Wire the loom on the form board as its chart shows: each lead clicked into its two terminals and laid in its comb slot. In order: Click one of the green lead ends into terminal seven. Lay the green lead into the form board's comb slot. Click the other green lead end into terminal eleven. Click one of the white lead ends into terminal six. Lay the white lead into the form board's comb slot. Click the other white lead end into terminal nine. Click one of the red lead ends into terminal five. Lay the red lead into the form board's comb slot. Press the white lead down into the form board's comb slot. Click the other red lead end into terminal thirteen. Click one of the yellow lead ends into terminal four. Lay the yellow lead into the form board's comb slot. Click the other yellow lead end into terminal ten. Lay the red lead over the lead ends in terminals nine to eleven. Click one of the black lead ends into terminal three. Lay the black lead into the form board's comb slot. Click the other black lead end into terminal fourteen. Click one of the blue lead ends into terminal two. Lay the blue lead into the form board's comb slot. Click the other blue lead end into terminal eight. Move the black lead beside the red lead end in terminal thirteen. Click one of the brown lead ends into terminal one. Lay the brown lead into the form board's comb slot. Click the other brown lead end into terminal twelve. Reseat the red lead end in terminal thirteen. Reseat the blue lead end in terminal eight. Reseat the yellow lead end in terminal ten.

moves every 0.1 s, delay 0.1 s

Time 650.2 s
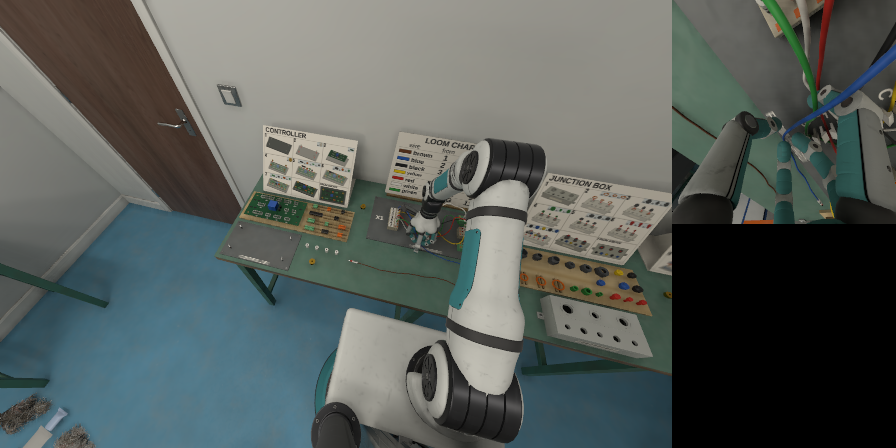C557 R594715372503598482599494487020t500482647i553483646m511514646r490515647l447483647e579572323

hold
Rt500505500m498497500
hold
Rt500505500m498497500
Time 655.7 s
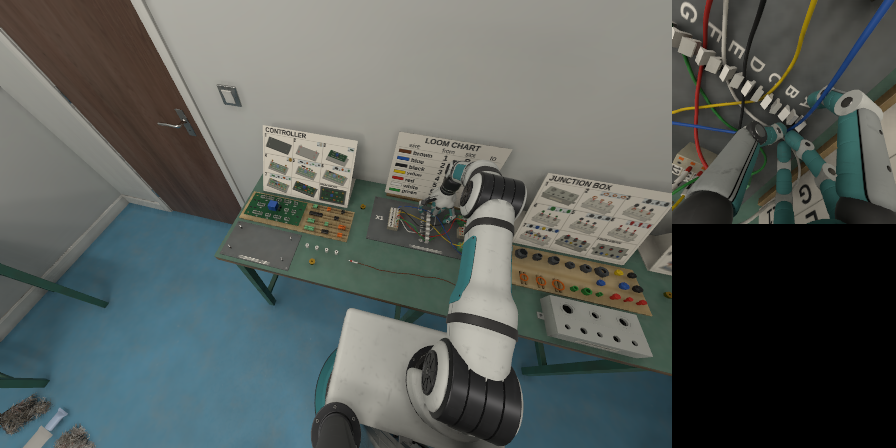C557 R618718408500600499551501586008t500491647i553483646m505507647r490515647l447483647e590598329

hold
hold
R500500498
hold
hold
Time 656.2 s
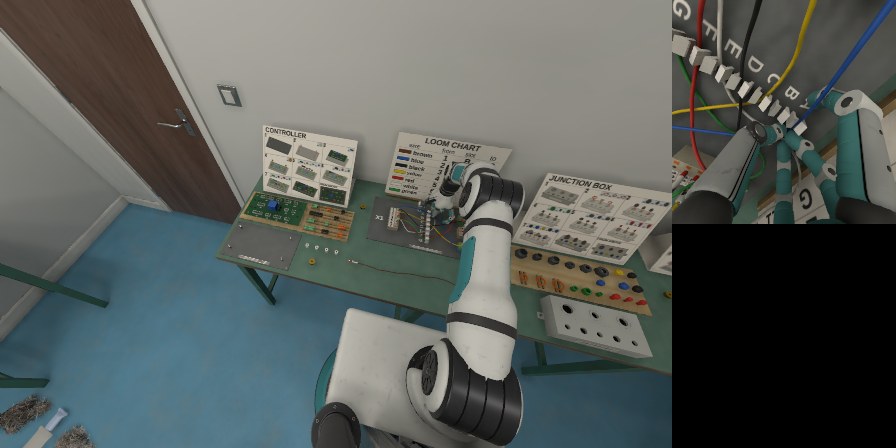C557 R618719409500600500551500586007t500491647i553483646m505507647r490514646l447483647e590599329

R499501498
hold
R498501497
R498501496
hold
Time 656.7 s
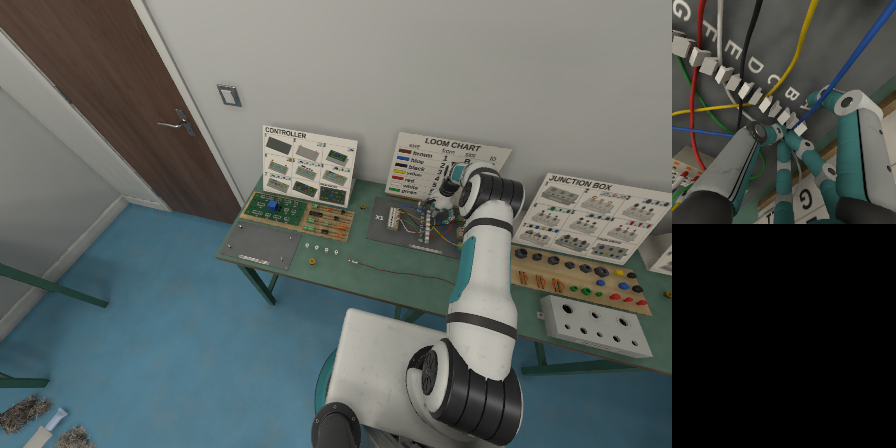C557 R617719408500600500551500586008t500491647i553483646m505507647r489516647l447483647e590598329

hold
hold
Rt500496500m502503501
hold
